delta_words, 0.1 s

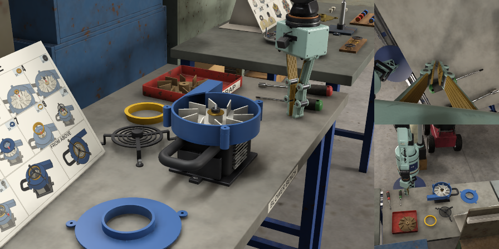R 305 579 1436, 0 100 0, -53 0 85, 9. Base. Camera 603, 0 40 92, 100 0 0

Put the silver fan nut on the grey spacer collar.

R up 5 tipaway 0 close 3 B500500500
